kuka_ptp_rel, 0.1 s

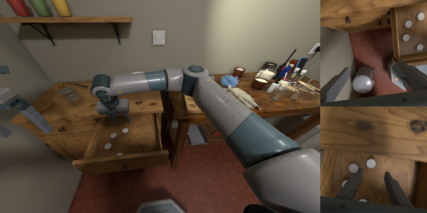R joints 92 -3 -90 94 -100 91 -84, 548 154 133, 21 -1 -98, 0 -100 1, 59. L joints 109 78 -84 123 107 -108 48, 423 439 266, 0 0 -100, 0 -100 0, 128. Torso joints 609. Base. Head -7 41. Camera 138 -7 589, 74 -9 -66, -12 -99 0

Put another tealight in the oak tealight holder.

R: PTP_REL {A1 -1.31, A2 -0.31, A3 -1.14, A4 -1.13, A5 -1.30, A6 -1.18, A7 -0.49}
